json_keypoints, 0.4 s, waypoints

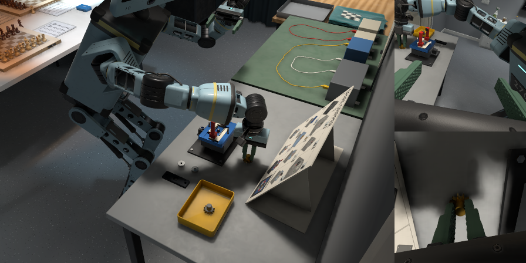R 637 -434 25, 0 0 -100, -99 16 0, 15. L 462 67 261, -27 -94 -21, -96 27 4, 110. Base. Camera 610 -1293 870, -13 74 -66, 98 18 0
{"right": {"points": [636.6, -434.2, 144.8, 654.4, -436.7, 24.9, 619.5, -431.0, 24.8]}, "left": {"points": [494.4, 179.9, 286.5, 399.6, 84.4, 263.6, 524.9, 49.8, 258.6]}, "base": [0.0, 0.0, 0.000]}

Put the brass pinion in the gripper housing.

{"right": {"points": [636.5, -434.3, 154.8, 646.8, -435.4, 34.8, 627.1, -432.2, 34.8]}, "base": [-0.2, 0.1, 0.000]}
